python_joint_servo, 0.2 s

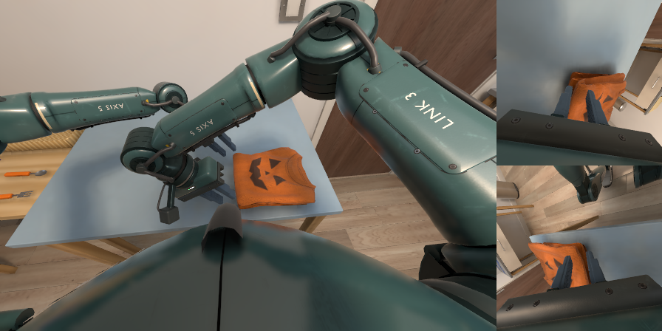R joints 102 -14 -113 89 -73 96 -83, 323 28 92, 1 -53 -85, 0 85 -53, 27. L joints 88 32 -100 93 -73 52 54, 483 17 90, 0 -53 -85, 1 -85 53, 27. Torso joints 363. Base. Head -6 52. Camera 104 -8 485, 62 -6 -78, -10 -99 0
right.servo_j([1.786, -0.251, -1.978, 1.559, -1.266, 1.678, -1.447])
right.gripper.move(0.027)
left.servo_j([1.536, 0.556, -1.748, 1.618, -1.282, 0.902, 0.939])
left.gripper.move(0.027)
torso.move(0.363)
base.move(0.000, 0.000, 0.000)
head.move(-0.100, 0.902)

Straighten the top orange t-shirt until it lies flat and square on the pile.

right.servo_j([1.785, -0.252, -1.979, 1.559, -1.266, 1.679, -1.446])
left.servo_j([1.535, 0.555, -1.748, 1.617, -1.281, 0.903, 0.938])
